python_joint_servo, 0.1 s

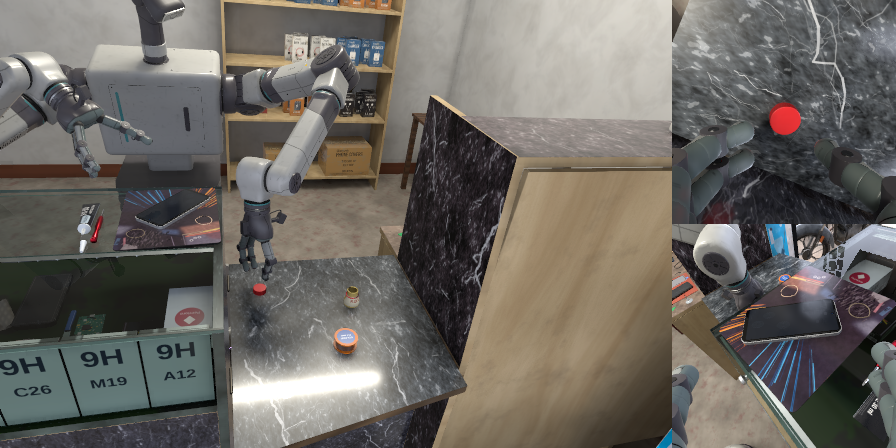R joints 71 42 -31 122 -101 79 -75, 509 -39 321, 42 68 -60, 79 -60 -13, 126, tips 0 -75 146, 12 74 147, -12 74 147. L joints -42 139 36 95 -70 53 68, 613 246 64, 16 -1 -99, 86 50 14, 45, tips 0 32 145, 12 -30 146, -12 -30 146. Torso joints 167. Camera 1473 184 721, -82 24 -51, 22 97 9
right.servo_j([1.235, 0.730, -0.545, 2.137, -1.758, 1.377, -1.304])
right.gripper.move(0.126)
right.move_thumb(0.000, -0.075, 0.146)
right.move_index(0.012, 0.074, 0.147)
right.move_middle(-0.012, 0.074, 0.147)
left.servo_j([-0.734, 2.432, 0.624, 1.659, -1.218, 0.926, 1.188])
left.gripper.move(0.045)
left.move_thumb(0.000, 0.032, 0.145)
left.move_index(0.012, -0.030, 0.146)
left.move_middle(-0.012, -0.030, 0.146)
torso.move(0.167)

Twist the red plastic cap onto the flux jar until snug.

right.servo_j([1.234, 0.730, -0.545, 2.136, -1.758, 1.376, -1.305])
left.servo_j([-0.854, 2.465, 0.679, 1.522, -1.136, 1.029, 1.087])
left.move_thumb(0.000, 0.031, 0.145)
left.move_index(0.012, -0.031, 0.146)
left.move_middle(-0.012, -0.031, 0.146)
